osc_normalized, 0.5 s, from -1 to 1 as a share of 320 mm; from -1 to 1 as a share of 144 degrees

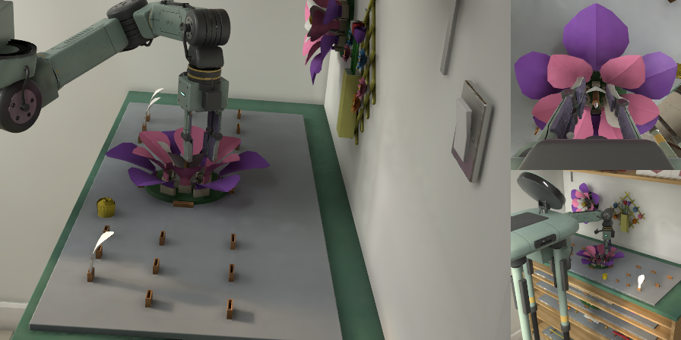R 614 -37 110, -1 1 -100, -87 -49 0, 34. Base. Camera 668 -1512 695, 4 92 -39, 100 -1 8

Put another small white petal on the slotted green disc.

[0.000, 0.000, -0.001, 0.003, 0.000, 0.000, 0.35, 0.000, 0.000, 0.000]
